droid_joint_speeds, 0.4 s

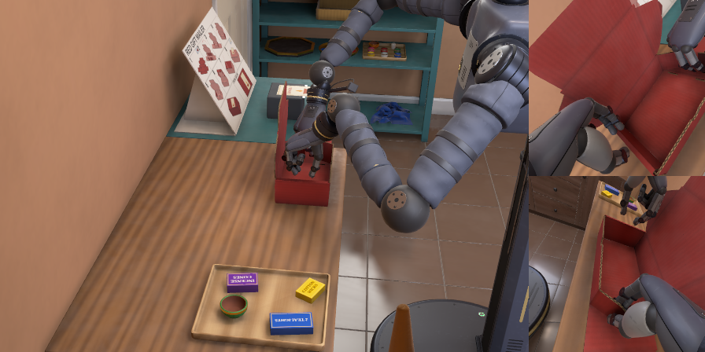R joints 85 47 -122 98 113 -27 -36, 461 -155 827, -16 1 -99, 38 93 -5, 0, tips 16 41 124, 22 53 125, 6 51 125, -10 43 56, -22 42 51. L joints 37 33 -55 118 27 -82 42, 480 75 900, -2 1 -100, -93 36 2, 27, tips 15 -26 124, 23 -67 126, 6 -67 125, -10 -41 66, -21 -39 59. Torso joints 734. Base. Camera 361 1552 1763, 13 -85 -51, -99 -15 0

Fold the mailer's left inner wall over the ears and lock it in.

[0.00, 0.00, 0.00, 0.00, 0.00, 0.00, 0.01, 1.00, -0.003, 0.000, 0.000, 0.000, 0.000, 0.000, 0.000, 0.000, 0.000, 0.000, 0.000, 0.000, 0.000, 0.000, 0.000, -0.10, -0.23, -0.03, -0.03, -0.52, -0.47, 0.71, 0.73, 0.000, 0.000, 0.000, 0.000, 0.000, 0.000, 0.000, 0.000, 0.000, 0.000, 0.000, 0.000, 0.000, 0.000, 0.000, 0.000, 0.000, 0.000, 0.000]
